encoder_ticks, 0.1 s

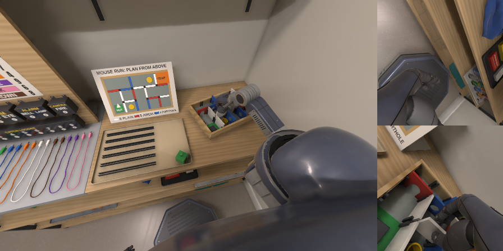R joints 86 53 -76 104 43 -71 -3, 475 -414 955, 5 -21 -98, 99 10 3, 4, tips 15 37 124, 23 56 125, 6 55 125, -9 41 64, -21 39 58. L joints 2 -24 61 66 53 -98 -2, 98 251 686, 7 -99 -14, -40 -15 90, 96, tips 15 12 123, 21 -106 124, 4 -106 125, -13 -107 122, -28 -104 102. Torso joints 612. Base. Head -25 52. Camera 99 -32 1466, 55 -26 -79, -42 -91 0
3024,2647,1187,3231,2542,1240,2017,4,15,37,124,23,56,125,6,55,125,-9,41,64,-21,39,58,2069,1776,2742,2798,2651,934,2030,96,15,12,123,21,-106,124,4,-106,125,-13,-107,122,-28,-104,102,612,0,0,2048,1765,2643

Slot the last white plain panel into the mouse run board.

3032,2629,1177,3218,2541,1258,2003,0,15,40,123,24,55,125,6,54,125,-9,41,64,-21,39,58,2068,1776,2742,2798,2651,934,2030,96,15,12,123,21,-106,124,4,-106,125,-13,-107,122,-28,-104,102,612,0,0,2048,1765,2643
